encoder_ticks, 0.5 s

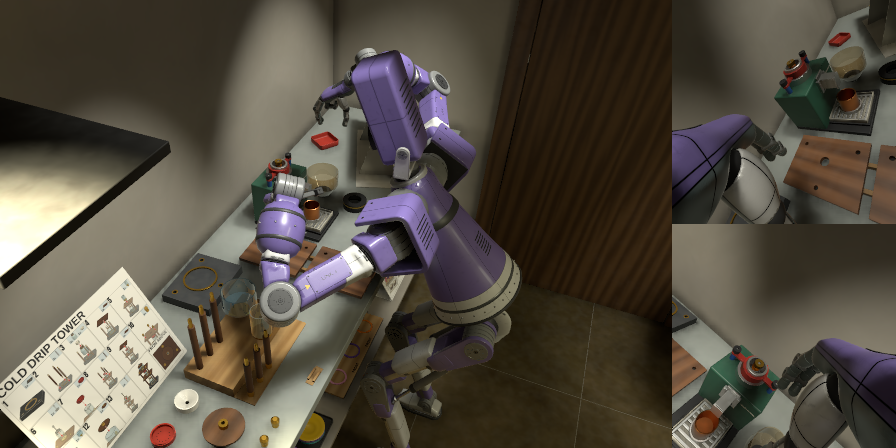R joints 150 73 -77 124 95 -92 44, 423 -249 384, 0 0 -100, 99 15 0, 61, tips 15 9 125, 24 84 125, 7 85 126, -10 41 66. L joints 93 56 -38 136 80 -88 29, 411 130 258, 0 0 -100, -75 66 0, 96, tips 15 10 124, 24 -101 126, 6 -104 125, -10 -40 66. Torso joints 368. Base. Camera -222 1255 1313, 30 -71 -64, -92 -39 1
3757,2883,1168,3461,3125,1003,2545,61,15,9,125,24,84,125,7,85,126,-10,41,66,3109,2687,1615,3599,2962,1041,2381,96,15,10,124,24,-101,126,6,-104,125,-10,-40,66,368,0,0,2048

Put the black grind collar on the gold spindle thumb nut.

3756,2883,1168,3461,3125,1003,2544,61,15,8,125,24,85,125,7,85,126,-10,41,66,3110,2686,1615,3599,2962,1041,2382,96,15,10,124,24,-103,125,6,-104,125,-10,-40,66,368,-7,-77,2047
